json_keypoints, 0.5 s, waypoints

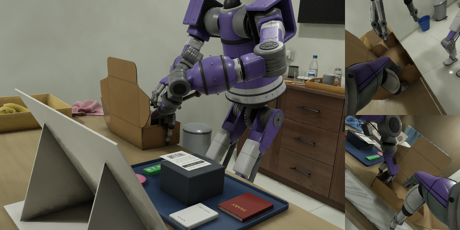R 403 51 110, 17 4 -98, 97 19 17, 96, tips 15 -12 123, 21 106 124, 4 106 126, -13 106 121. L 490 169 26, 1 14 -99, -4 99 14, 3, tips 17 -40 123, 23 -58 124, 4 -59 123, -12 -59 120. Base. Camera 1156 1148 417, -56 -79 -25, -82 57 4
{"right": {"points": [382.3, 46.5, 227.8, 346.4, 40.4, 99.6, 458.6, 62.1, 119.7], "thumb": [15.0, -12.3, 123.0], "index": [20.8, 105.7, 124.2], "middle": [4.3, 106.1, 125.7], "ring": [-13.0, 106.4, 121.2]}, "left": {"points": [489.4, 151.3, 144.6, 489.8, 180.2, 27.5, 490.7, 157.1, 24.2], "thumb": [16.7, -40.4, 122.9], "index": [22.6, -58.3, 123.8], "middle": [4.0, -59.2, 122.8], "ring": [-12.2, -59.1, 120.4]}, "base": [0.0, 0.0, 0.000]}

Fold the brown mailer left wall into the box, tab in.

{"right": {"points": [362.8, 118.1, 214.2, 332.1, 110.5, 84.7, 442.1, 137.9, 109.0], "thumb": [14.9, -11.7, 123.1], "index": [21.5, 105.4, 124.5], "middle": [4.4, 105.9, 125.5], "ring": [-13.0, 106.0, 121.4]}, "left": {"points": [488.8, 151.9, 138.3, 488.5, 179.6, 21.1, 489.3, 159.8, 18.2], "thumb": [20.3, -75.8, 102.1], "index": [19.6, -38.3, 114.8], "middle": [4.4, -52.0, 119.8], "ring": [-11.9, -54.7, 118.9]}, "base": [-0.1, 0.0, 0.000]}
